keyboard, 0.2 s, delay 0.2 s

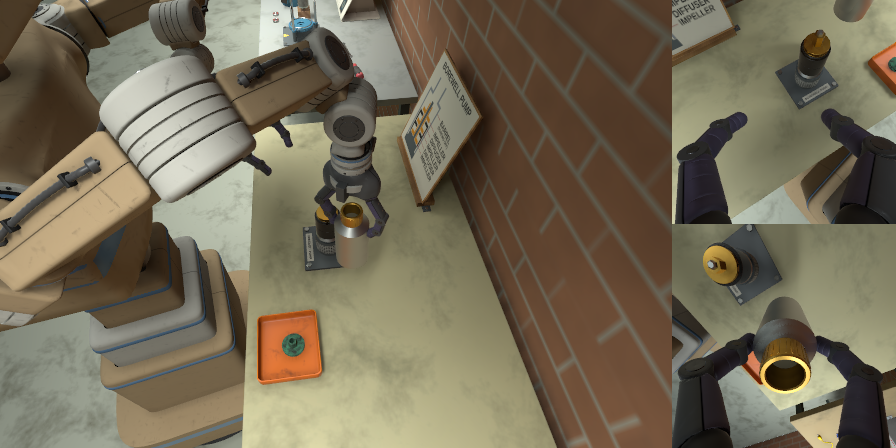R 10 539 417, 0 100 0, 90 0 -44, 54, tips 0 -34 145, 0 36 146. L -146 565 630, 59 76 -26, -40 -1 -92, 76, tips 0 47 145, 0 -46 146. Base. Camera 1443, -3 79 61, 100 3 0

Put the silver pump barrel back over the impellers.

R> a17 r12 w37 q7 x15 L> x1
